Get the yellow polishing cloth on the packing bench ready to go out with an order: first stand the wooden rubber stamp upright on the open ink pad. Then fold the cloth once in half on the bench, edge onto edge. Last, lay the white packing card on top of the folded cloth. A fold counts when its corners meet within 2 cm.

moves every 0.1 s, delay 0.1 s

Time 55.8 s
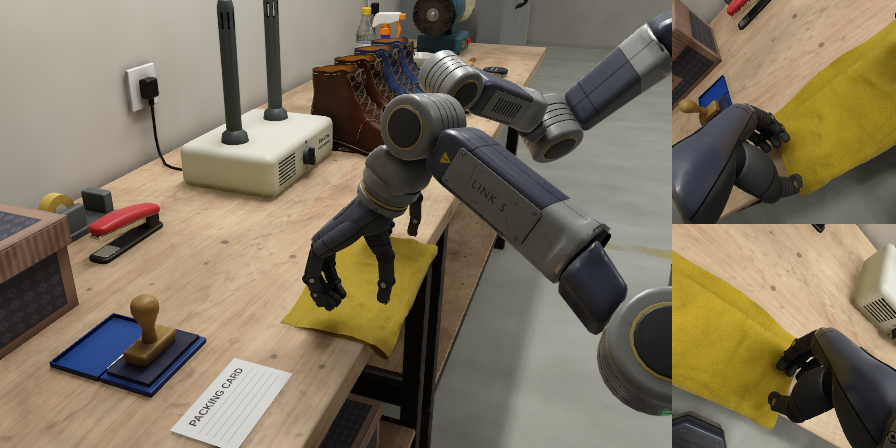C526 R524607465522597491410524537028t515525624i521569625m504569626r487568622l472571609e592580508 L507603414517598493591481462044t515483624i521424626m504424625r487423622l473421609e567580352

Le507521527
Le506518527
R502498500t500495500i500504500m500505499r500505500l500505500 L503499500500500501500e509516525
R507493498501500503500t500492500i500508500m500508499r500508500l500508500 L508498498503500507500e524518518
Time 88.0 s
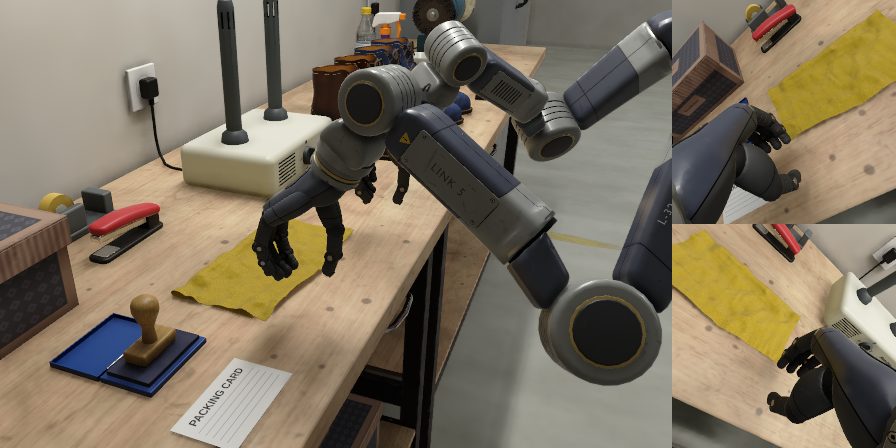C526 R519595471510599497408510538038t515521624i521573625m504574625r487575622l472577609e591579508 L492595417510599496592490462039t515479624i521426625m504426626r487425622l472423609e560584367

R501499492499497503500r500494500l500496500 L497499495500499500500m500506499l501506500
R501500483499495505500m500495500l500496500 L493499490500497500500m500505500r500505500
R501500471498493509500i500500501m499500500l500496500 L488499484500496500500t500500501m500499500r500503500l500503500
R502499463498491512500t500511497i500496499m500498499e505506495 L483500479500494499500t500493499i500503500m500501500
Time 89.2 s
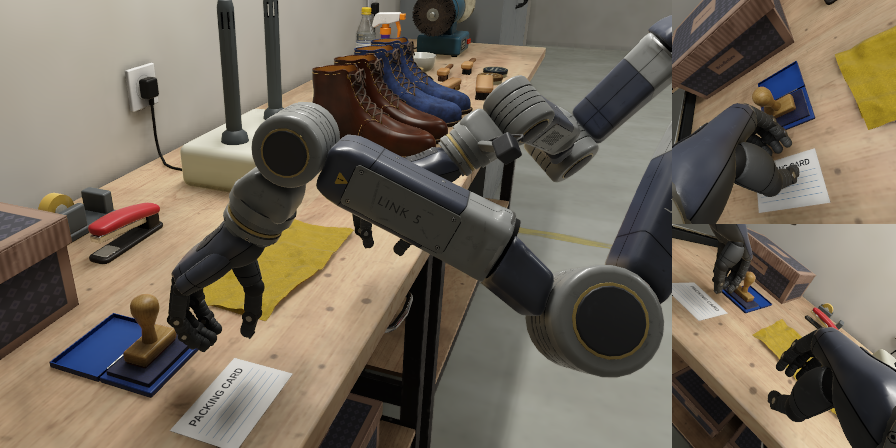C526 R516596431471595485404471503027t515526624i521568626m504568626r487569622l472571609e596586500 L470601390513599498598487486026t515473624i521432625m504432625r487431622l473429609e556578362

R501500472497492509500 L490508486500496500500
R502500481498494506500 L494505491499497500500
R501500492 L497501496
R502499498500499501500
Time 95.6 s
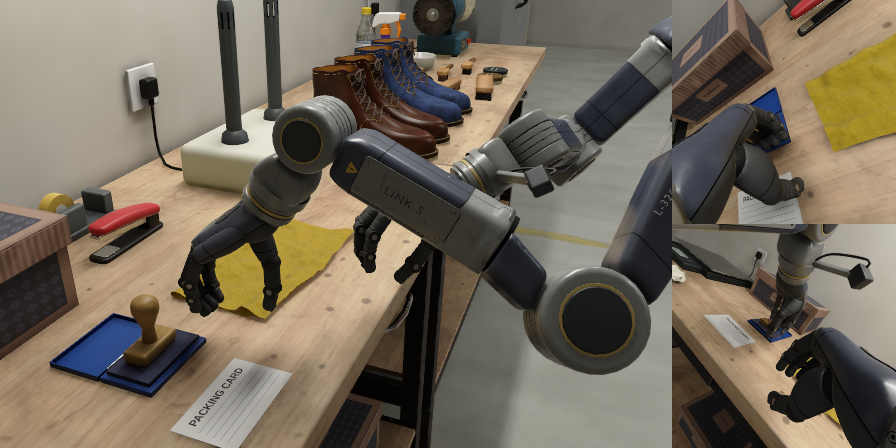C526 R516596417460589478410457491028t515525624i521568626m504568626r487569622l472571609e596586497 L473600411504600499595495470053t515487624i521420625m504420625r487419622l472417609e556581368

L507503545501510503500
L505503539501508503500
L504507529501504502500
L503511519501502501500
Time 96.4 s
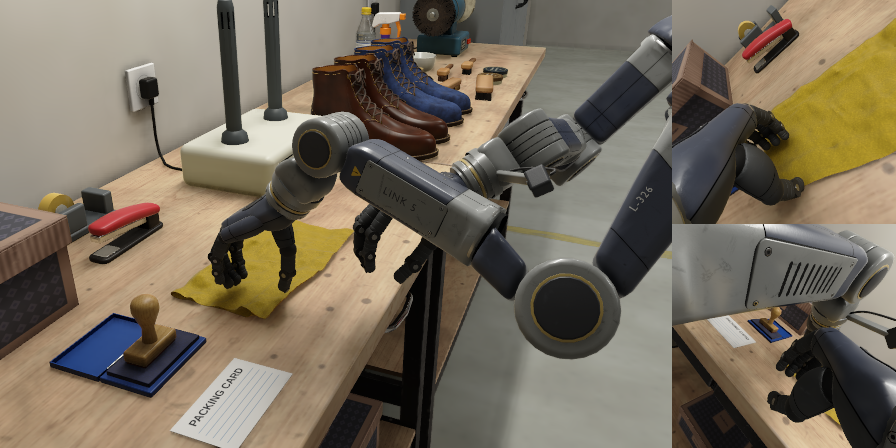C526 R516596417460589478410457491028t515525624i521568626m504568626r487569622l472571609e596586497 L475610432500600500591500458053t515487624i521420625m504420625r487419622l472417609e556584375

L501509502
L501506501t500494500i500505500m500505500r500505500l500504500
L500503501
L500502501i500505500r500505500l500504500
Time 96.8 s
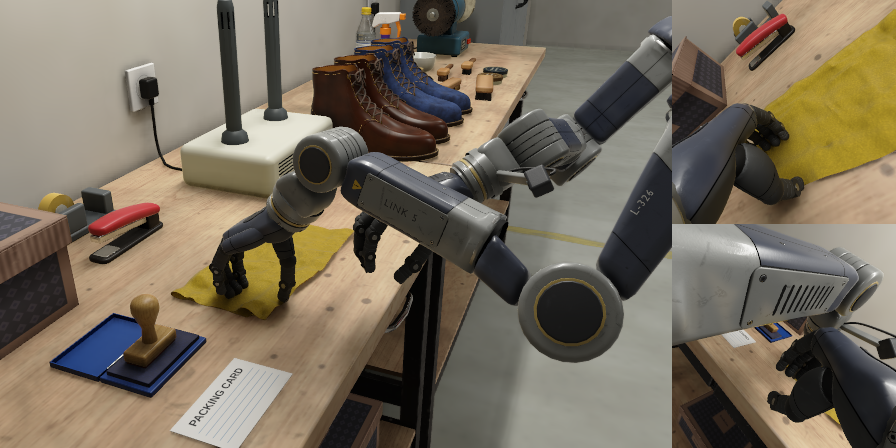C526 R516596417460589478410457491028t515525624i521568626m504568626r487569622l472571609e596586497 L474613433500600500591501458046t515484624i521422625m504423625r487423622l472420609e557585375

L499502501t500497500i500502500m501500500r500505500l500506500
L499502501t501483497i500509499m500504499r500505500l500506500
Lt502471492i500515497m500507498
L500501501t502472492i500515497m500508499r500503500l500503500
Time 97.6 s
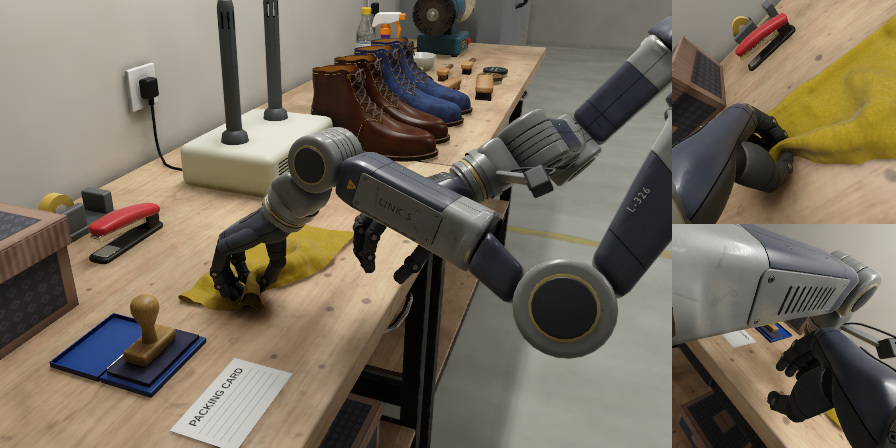C526 R516596417460589478410457491028t515525624i521568626m504568626r487569622l472571609e596586497 L473612433500600500591500458008t516459619i521438623m504433623r487433622l472431609e556584376

L500482501t499524505i500485502m500490502r500490500l500490500
L501478498t499510503i500498501m500501501r500501500l500501500
L501475490500499500500t499501501i500503500
L501477479500498499500
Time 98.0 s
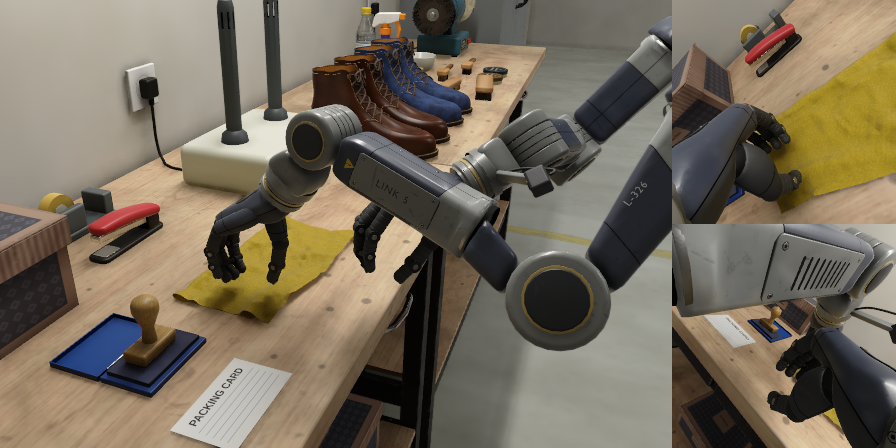C526 R516596417460589478410457491028t515525624i521568626m504568626r487569622l472571609e596586497 L473604431500600500591500459032t515477624i521430625m504430625r487429622l472427610e553582375

L500485466499495498500e500494486
L499494455499491497500e503496483
L499498450499489496500
L497499448499489496500
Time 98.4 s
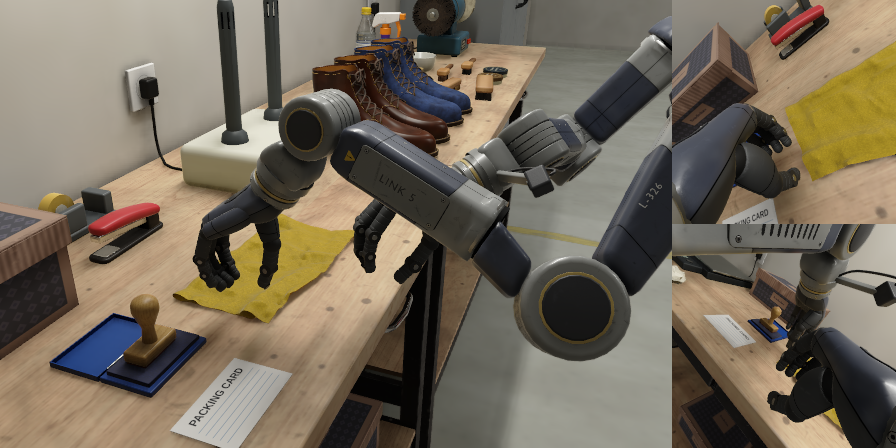C526 R516596417460589478410457491028t515525624i521568626m504568626r487569622l472571609e596586497 L472600416504600500595496468029t515475624i521431625m504432625r487431622l473429610e554580370

L495501449498489496500
L492504451498490496500
L487508456499491496500
L485511464499491496500
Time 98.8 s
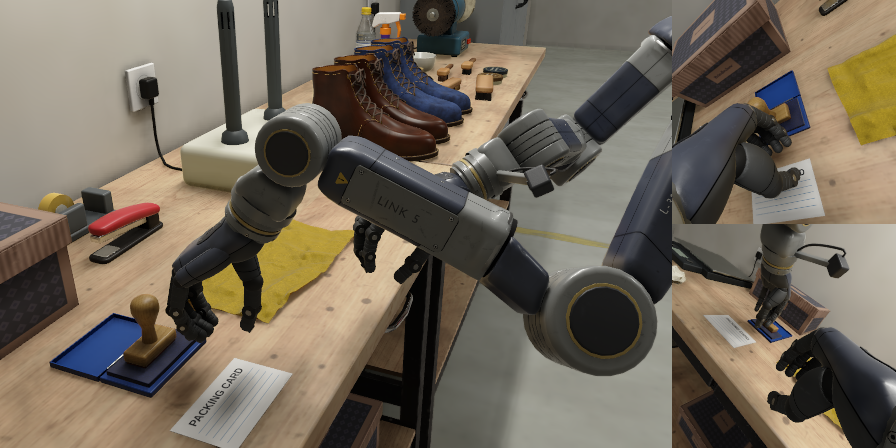C526 R516596417460589478410457491028t515525624i521568626m504568626r487569622l472571609e596586497 L468602391511599499598489485029t515475624i521431625m504432625r487431622l473429610e555578363

L488509475499493498500e494491495
L493506485499496499500
L498502493
hold
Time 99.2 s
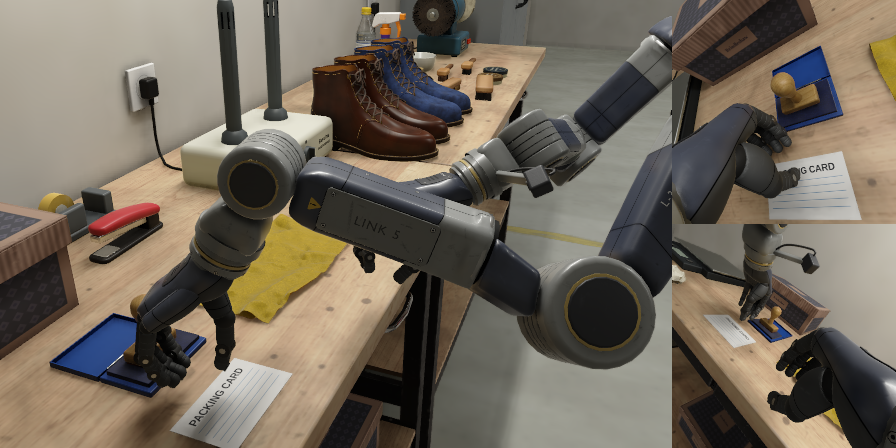C526 R516596417460589478410457491028t515525624i521568626m504568626r487569622l472571609e596586497 L464605383514599499599486492029t515475624i521431625m504432625r487431622l473429610e554576362

hold
hold
R504501499 L505496508500502502500t500506500i500494500m500493500r500494500l500494500
R507503498 L510491517501504505500t500512500i500488500m500488500r500488500l500489500
R511504496 L516487527502506507500
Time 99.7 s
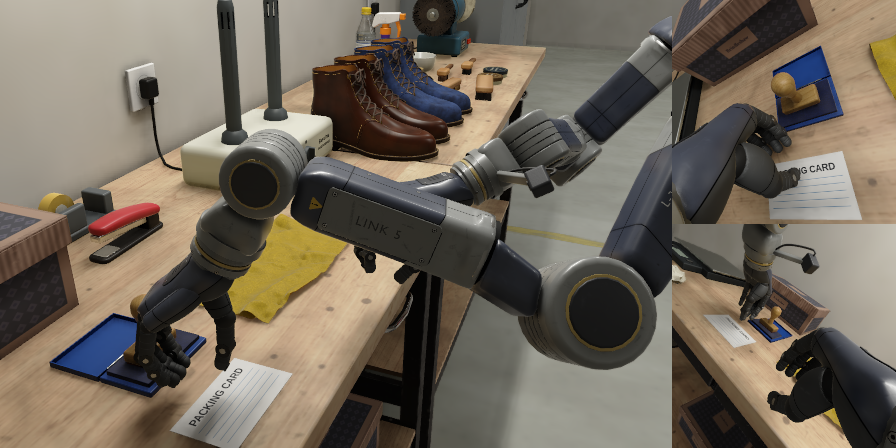C526 R516596416460589478410457491028t515525624i521568626m504568626r487569622l472571609e596587497 L465604385512599499599488490034t515477625i521429625m504428625r487428622l473426610e555578362

R514505495 L520486536502509509500l500494499
R516506494 L521490543503510510500
R516507494 L520495547503511511500l500499500e516517509
R515507494 L517500549503511511500e516516510
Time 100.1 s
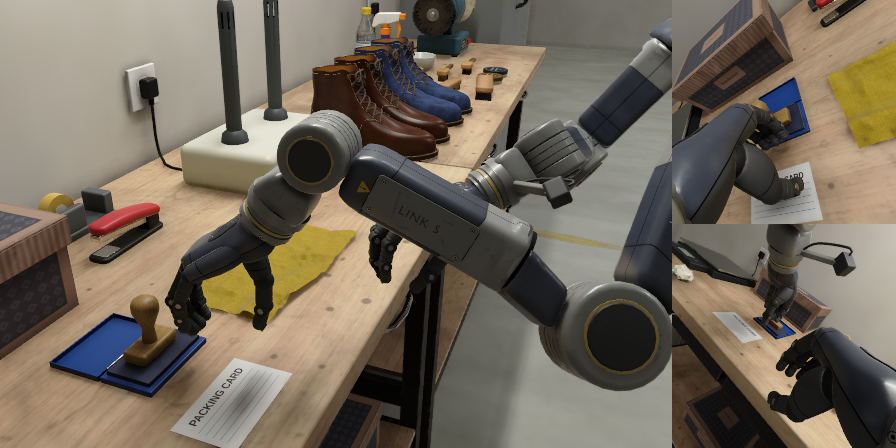C526 R522599414460589478410457491028t515525624i521568626m504568626r487569622l472571609e600589496 L472600402498600502597503477052t515487624i521420625m504420625r487419621l472418609e563586365

R513506495 L516503548503511510500e515515513
R510504497 L515504546503510510500e515514513
R507502498 L513503542503509509500
R504501499 L510505532502506506500
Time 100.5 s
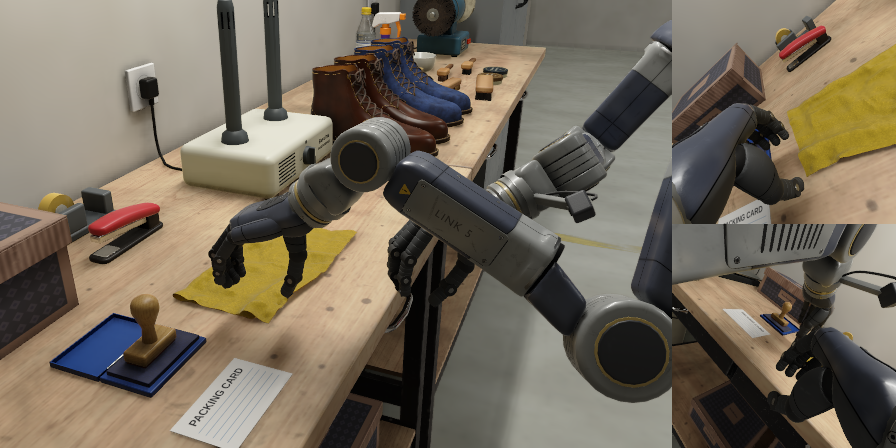C526 R527602412460589478410457491028t515525624i521568626m504568626r487569622l472571609e602591495 L478601422482598508591519462053t515487624i521420625m504420625r487419621l472417609e570592371

L508508523501504504500
L505514514
L503518508
L501517505
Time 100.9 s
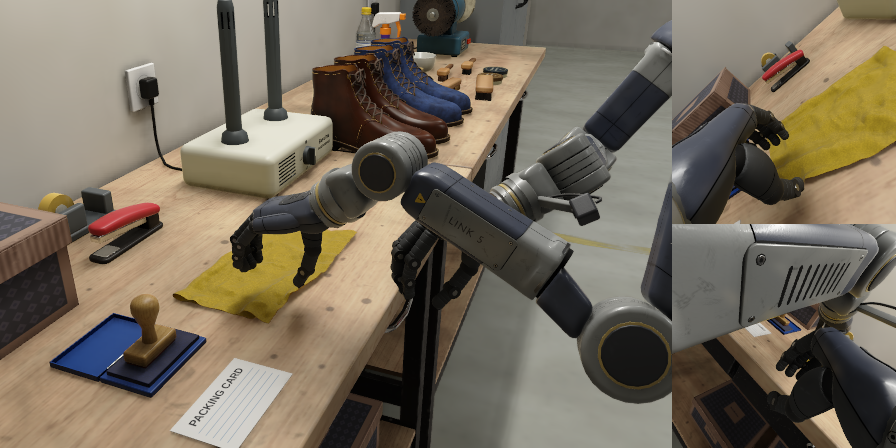C526 R527602411460589478410457491028t515525624i521568626m504568626r487569622l472571609e602591495 L481606431478597511587524458053t515487624i521420625m504420625r487419621l472417609e573595374

L500514503e501500497
L497507503e495497495
L494501503e491495498
L492501504t500499500
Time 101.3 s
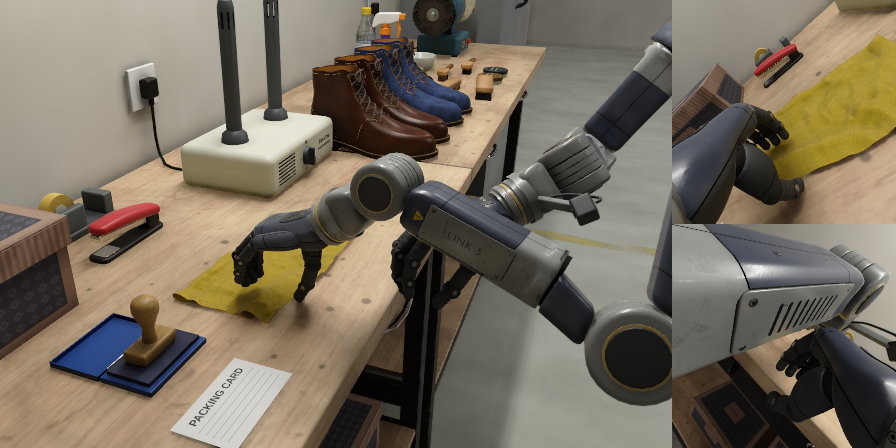C526 R527602411460589478410457491028t515525624i521568626m504568626r487569622l472571609e602591495 L480611433478597511587524458053t515488624i521420625m504420625r487419621l472417609e572594373

L492500504
L493499504
L494499504
L496499503t500498500
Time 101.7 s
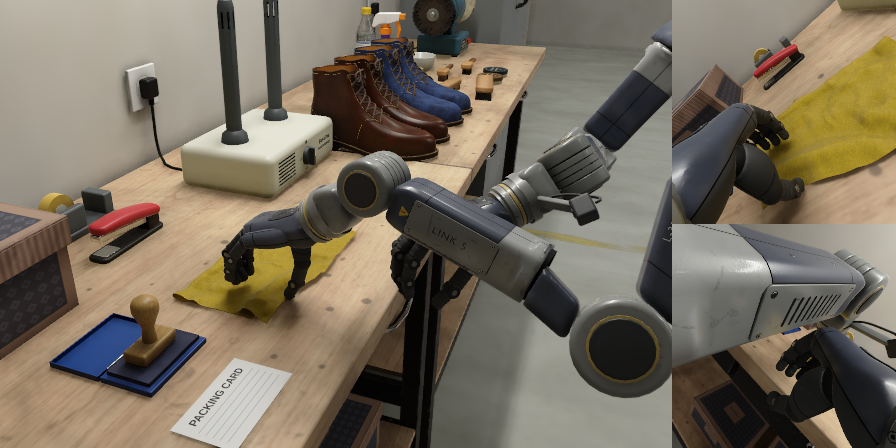C526 R527602411460589478410457491028t515525624i521568626m504568626r487569622l472571609e602591495 L476611435479597510588524458053t515487624i521420625m504420625r487419621l472417609e568592373

R502499500 L500498501
L505495498499499499500
L509490496499499497500t500501500
L507481495498499496500t500501500
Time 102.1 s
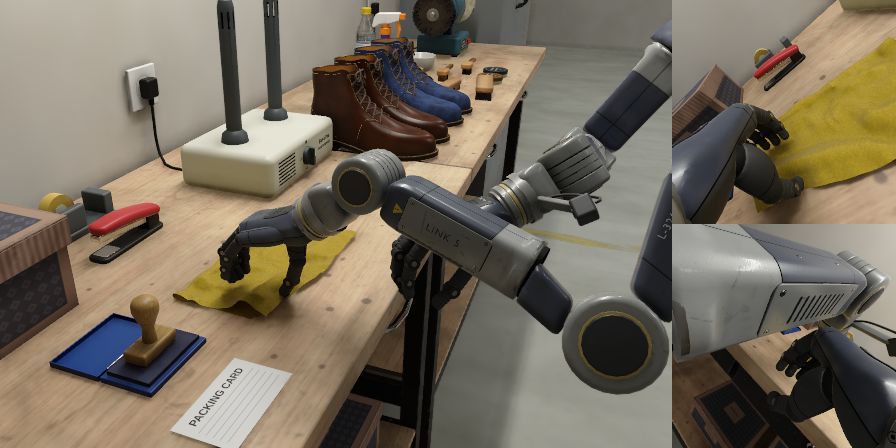C526 R527602411460589478410457491028t515525624i521568626m504568626r487569622l472571609e602591495 L476610434480598510588522458052t515486624i521420625m504420625r487419621l472417609e568592373

L502475492497499495500t500496500i500504500m500504500r500504500l500503500
L495479483497498493500t500488500i500512500m500512500r500512500l500511500
L489489472497498492500t500491499i500504500m500502500r500506500l500506500
L486496467496498492500t500499500i500501500m500502500r500502500l500501500
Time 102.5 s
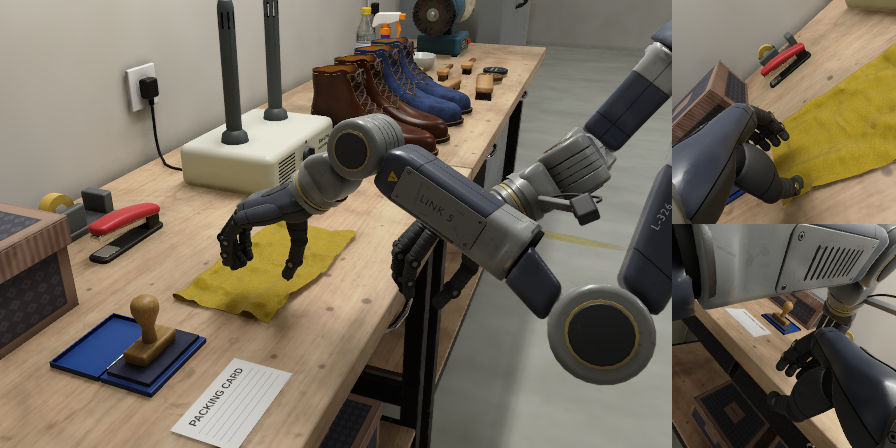C526 R527602411460589478410457491028t515525624i521568626m504568626r487569622l472571609e602591495 L476602430487599506590514459044t515483624i521424625m504424625r487423622l472421610e562588371

L487499468496498492500t500497500i500504500m500504500r500503500l500504500e485483489
L490500476497499494500t500498500i500505500m500505500l500504500
L494500484498499497500t500496500m500505500
L498499493t501491498i500504499m500502499r500502500l500502500
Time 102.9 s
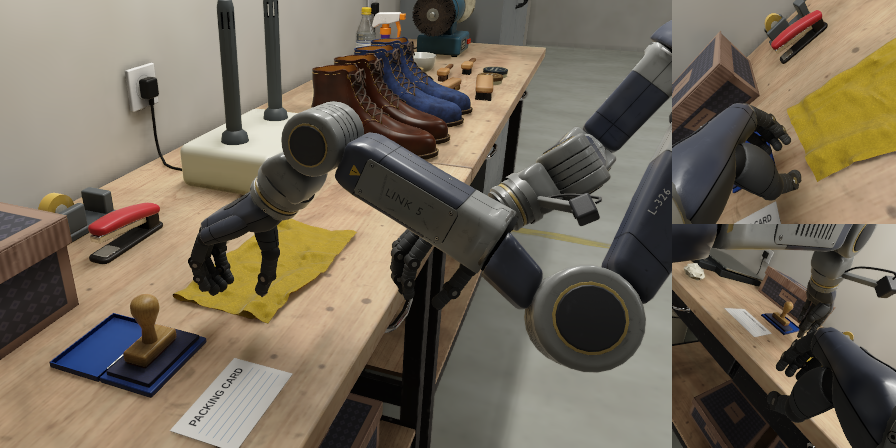C526 R527602411460589478410457491028t515525624i521568626m504568626r487569622l472571609e602591495 L471601416499600501592501461033t515477624i521430625m504430625r487429622l472427610e556581367

L500499499500500499500t502479494i500510497m500505498
Lt500497500i500502500m500501500
Lt500494499i500504500m500503500
L503499501t499517503i500490502m500494501r500496500l500495500
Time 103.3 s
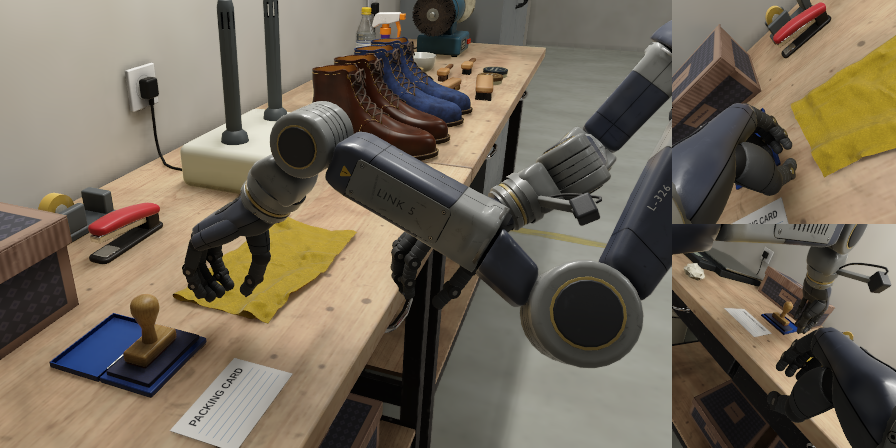C526 R527602411460589478410457491028t515525624i521568626m504568626r487569622l472571609e602591495 L470601414501600500592499462015t516465622i521436624m504433624r487431622l472429610e555580367

L510502504499500499500t499515502i500490501m500492501r500494500l500494500
L517505507498500497500
L521508510498500495500
L522509511498500495500m500499500
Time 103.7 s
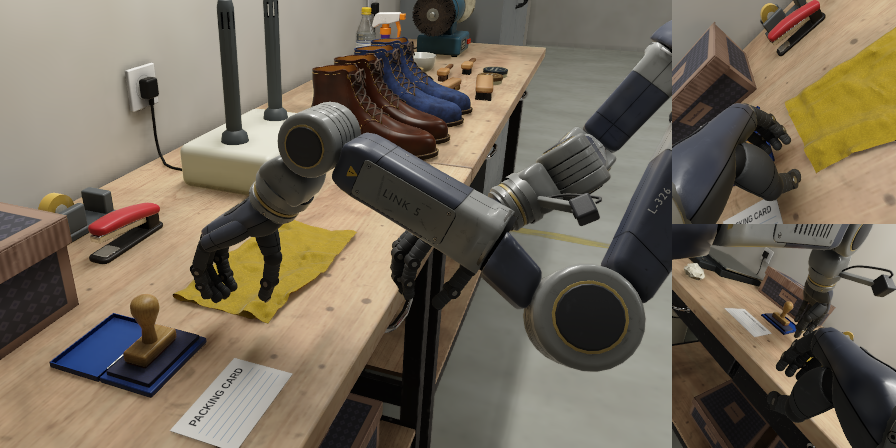C526 R527602411460589478410457491028t515525624i521568626m504568626r487569622l472571609e602591495 L473603416503600499592497462038t515479624i521427625m504426625r487426622l472424610e556581367

L517512509498500497500
L510514505
L506512502
L504509500
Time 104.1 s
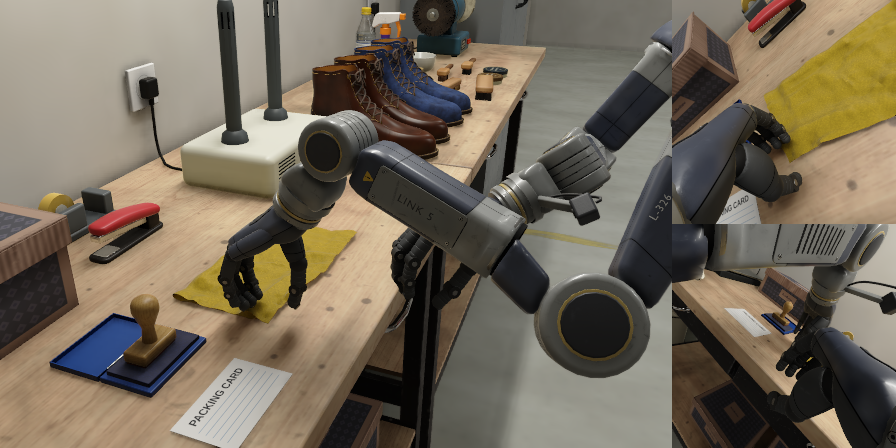C526 R527602411460589478410457491028t515525624i521568626m504568626r487569622l472571609e602591495 L481609419508600496592491462041t515481624i521426625m504426625r487425622l472424610e560585369

L504507500
L503506500
L502503500
L502500500
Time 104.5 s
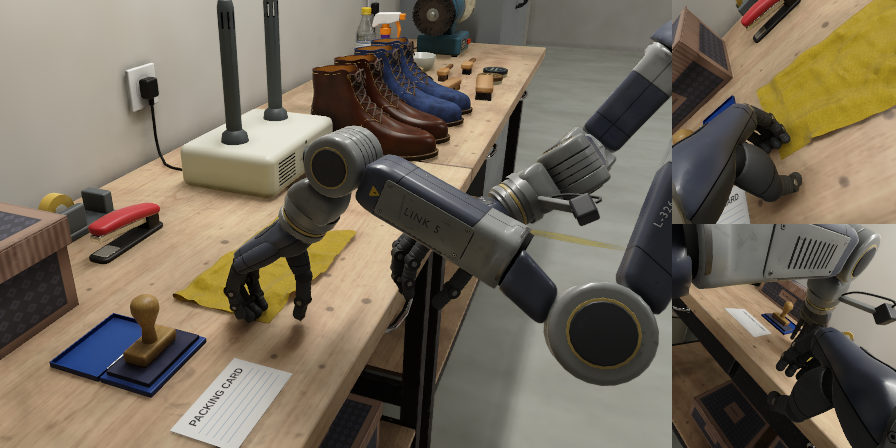C526 R527602411460589478410457491028t515525624i521568626m504568626r487569622l472571609e602591495 L482612419508600496592492462041t515481624i521426625m504426625r487425622l472423610e562586369

L502493500501500500500
L501486499501500501500e495495495
L496480497501500502500
L491479494501500503500
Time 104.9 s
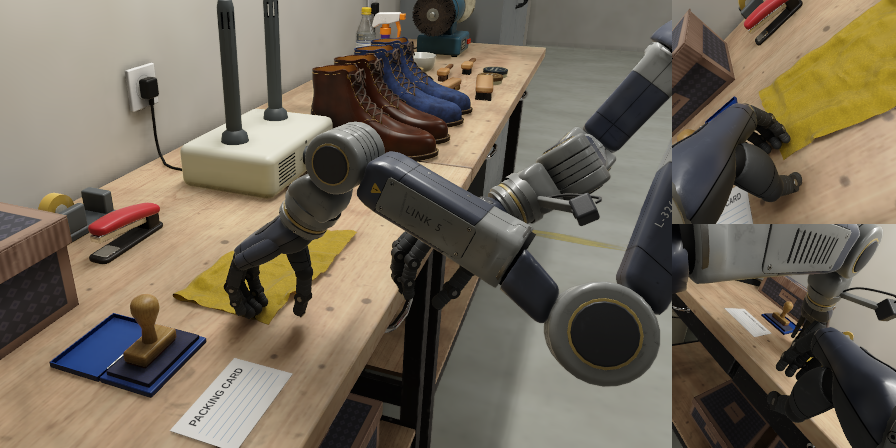C526 R527602411460589478410457491028t515525624i521568626m504568626r487569622l472571609e602591495 L482609419507600497592493462041t515481624i521425625m504426625r487425622l472423610e561586368

L483484490501500504500
L478489486501500504500
L481492488501500503500
L487494492501500502500
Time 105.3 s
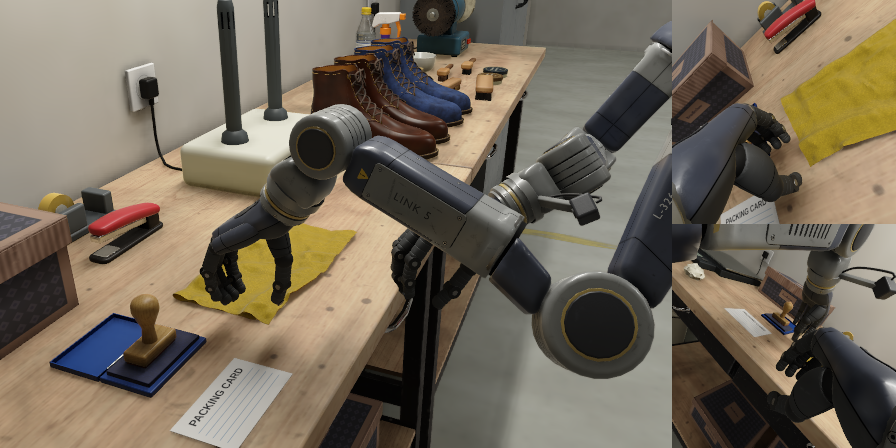C526 R527602411460589478410457491028t515525624i521568626m504568626r487569622l472571609e602591495 L473602413501600499592498462041t515481624i521425625m504426625r487425622l472423610e557581366

L494497497
hold
hold
L502499493500498500500t500495500i500504500m500504500r500504500l500503500
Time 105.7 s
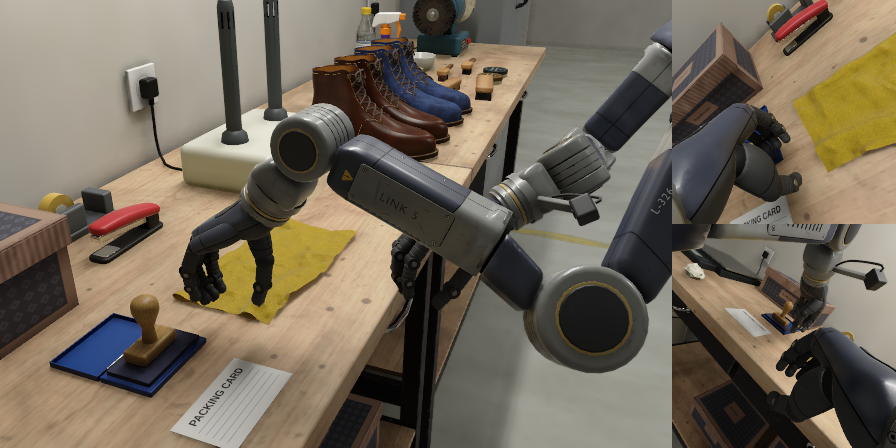C526 R527602411460589478410457491028t515525624i521568626m504568626r487569622l472571609e602591495 L470601412500600500592500462041t515481624i521425625m504426625r487425622l472423610e556581366

L502498485499495498500t500494500i500505500m500505500r500505500l500504500
L502498476499493497500i500505500m500505500r500505500
L501498469499491496500t500496499m500501499l500503500
L498501463499489495500t501488497i500506499m500503499e500493490
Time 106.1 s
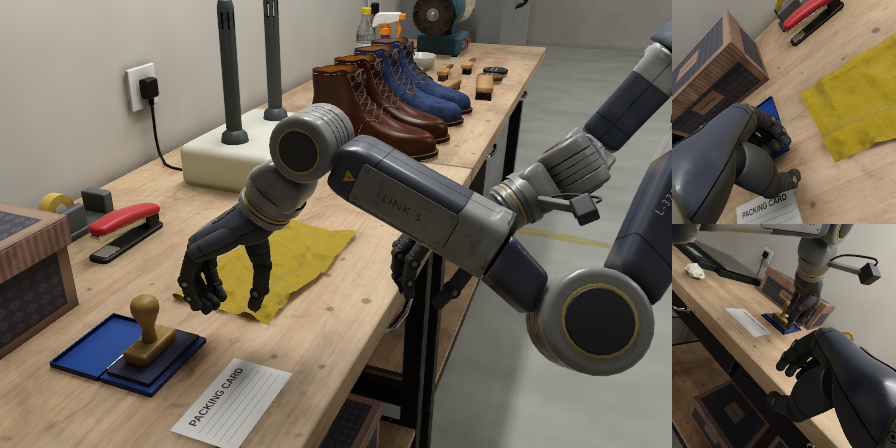C526 R527602411460589478410457491028t515525624i521568626m504568626r487569622l472571609e602591495 L470601404504600499595496469030t515475624i521430625m504430625r487430622l472427610e557580364

L493503461499488495500t500497500i500502500m500501500e497491490
L490506465499489495500t501493499i500504499m500503500e494491494
L488508472499490496500t500506502i500498501m500500501e493491498
L490506481499493498500i500498500
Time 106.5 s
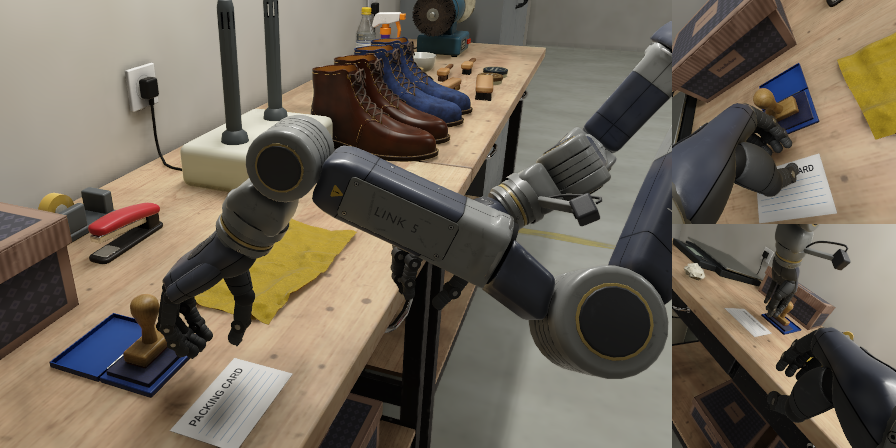C526 R527602411460589478410457491028t515525624i521568626m504568626r487569622l472571609e602591495 L467603389511599499598489484022t515469623i521434625m504432625r487431622l472429610e556577361

L494504488499496499500
L498501494499498499500i500499500
L501499499499499500500
L502499501
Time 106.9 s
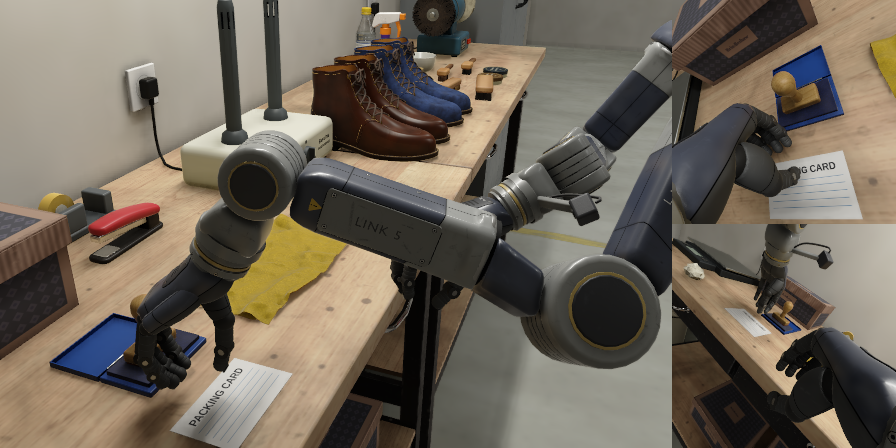C526 R527602411460589478410457491028t515525624i521568626m504568626r487569622l472571609e602591495 L464605383514599499599486492027t515474625i521432625m504432626r487431622l472429610e554575361

hold
L502499502t500504500i500497500m500497500r500497500l500498500
L505497508500503500500t500507500i500494500m500494500r500494500l500494500
L510494515500506500500
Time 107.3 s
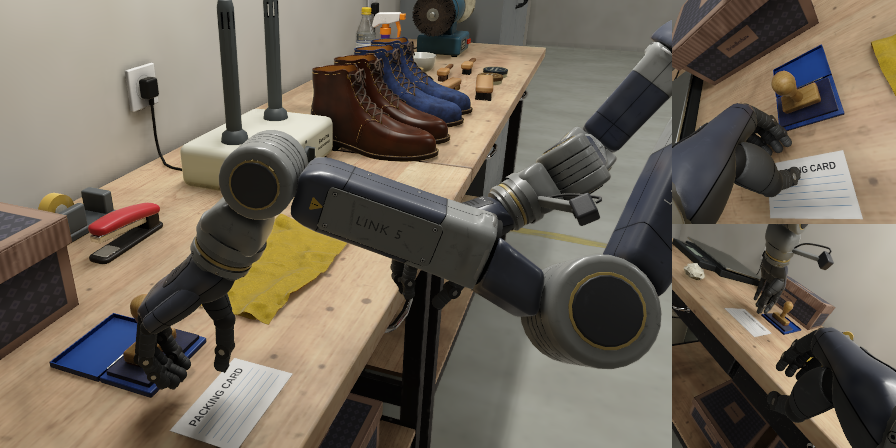C526 R527602411460589478410457491028t515525624i521568626m504568626r487569622l472571609e602591495 L464605383514599499599486492029t515475625i521431625m504431626r487430622l472428610e554575361

L515491523500509501500r500497500
L519490530500512501500
L524492536501515501500
L526497540501516501500e506508503
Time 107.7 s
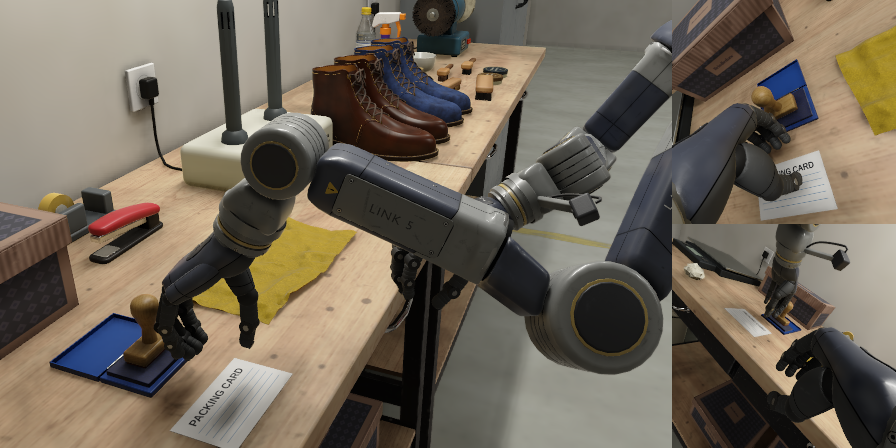C526 R527602411460589478410457491028t515525624i521568626m504568626r487569622l472571609e602591495 L471602394512599497596487476040t515481625i521426625m504426626r487425622l472423610e556579362

L526501539500515501500
L525504537500515501500
L521505531501512501500
L516506523501509500500
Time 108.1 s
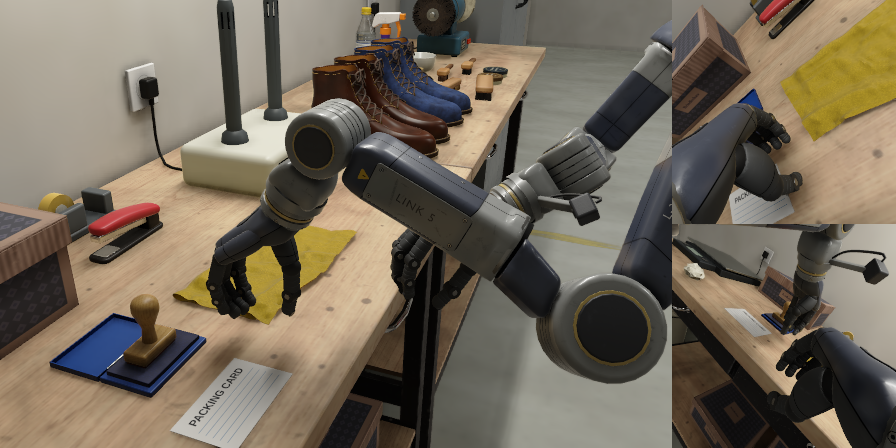C526 R527602411460589478410457491028t515525624i521568626m504568626r487569622l472571609e602591495 L482603411509599495588489454040t515481625i521426625m504426626r487425622l472423610e560583365

L511509516
L507512510500501500500
L504514505
L502513502
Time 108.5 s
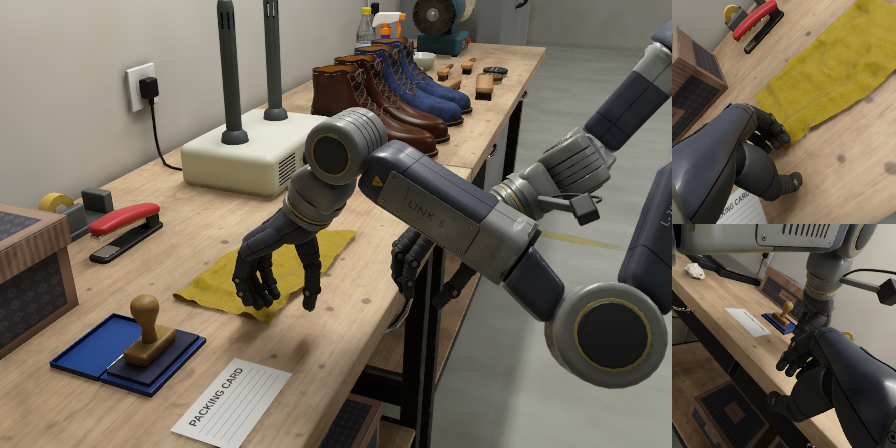C526 R527602411460589478410457491028t515525624i521568626m504568626r487569622l472571609e602591495 L486608417509599495586490449040t515481625i521426625m504426626r487425622l472423610e562586367

L502511500
L501507500
L499503502
L498501503
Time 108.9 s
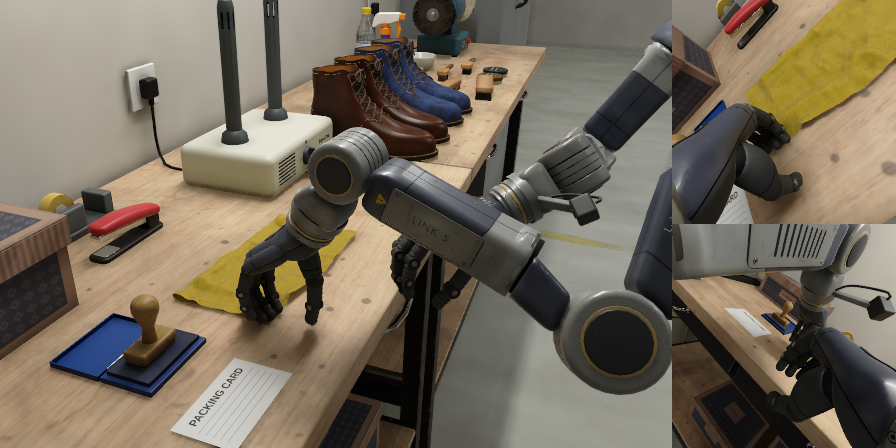C526 R527602411460589478410457491028t515525624i521568626m504568626r487569622l472571609e602591495 L486612417509599495586490450040t515481625i521427625m504427625r487425622l472423610e563587367

L497500504m500499500
L496500505i500498500
L496500504m500498500
L497500503
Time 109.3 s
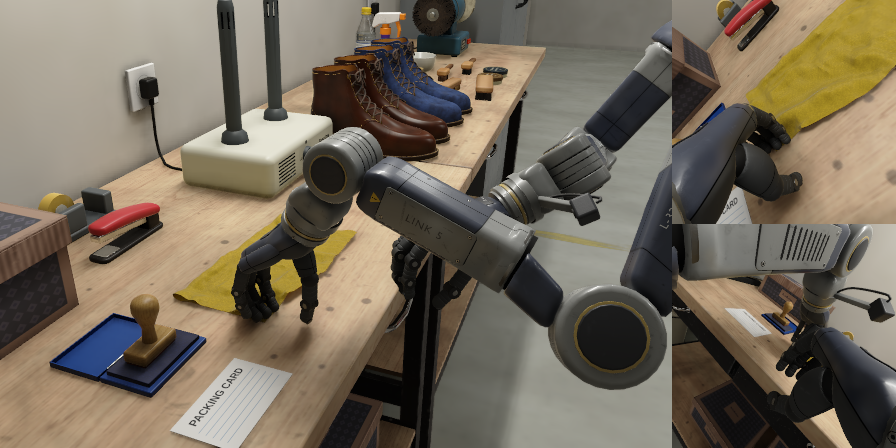C526 R527602411460589478410457491028t515525624i521568626m504568626r487569622l472571609e602591495 L484612419509599495586490450039t515481625i521427625m504427625r487425622l472423610e561586368

L498500503i500497501
L500499502
L501492500e495495496
L501484500
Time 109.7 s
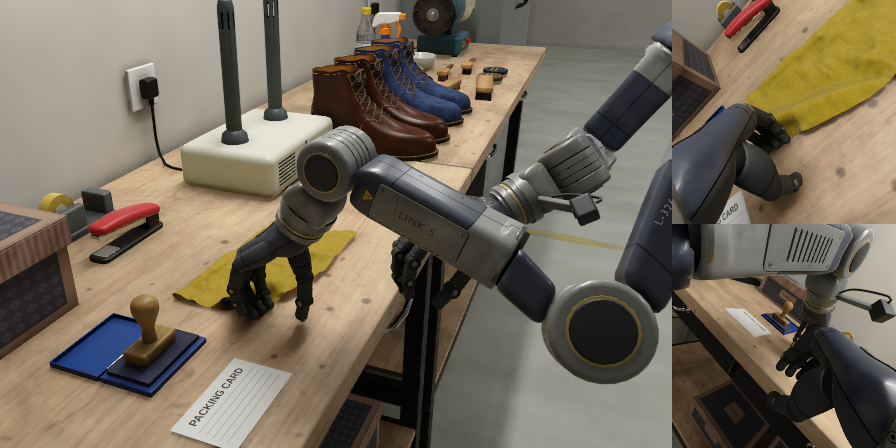C526 R527602411460589478410457491028t515525624i521568626m504568626r487569622l472571609e602591495 L483612420509599495586490450041t515481625i521425626m504425625r487425622l472423610e560585368

L500477498i500501500m500501500
L499475494t500494500i500506500m500504500r500504500l501503500
L494481484500496500500i500507499m500505500r500505500l501504500
L488489474500491499500m500505500r500505500
